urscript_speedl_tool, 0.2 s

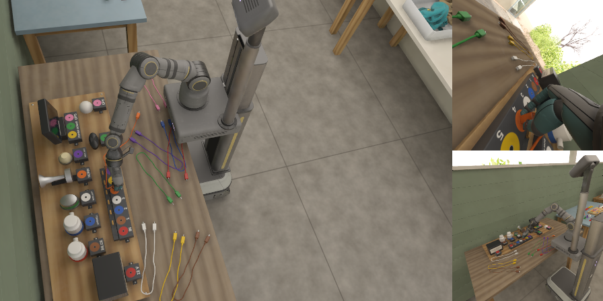R -196 1504 595, -17 97 -18, 31 -12 -94, 0, tips 0 31 102, 14 46 105, 6 38 52. Base. Camera 1556, 15 87 47, 98 -17 0

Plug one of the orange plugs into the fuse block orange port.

speedl(in_tool([-0.003, 0.014, -0.023, 0.02, -0.01, -0.02]), a=5)
rq_move(255)
set_thumb([-0.012, -0.086, 0.050])
set_index([-0.018, 0.087, 0.058])
set_middle([0.000, -0.001, 0.014])
set_base([0.000, 0.000, 0.00])
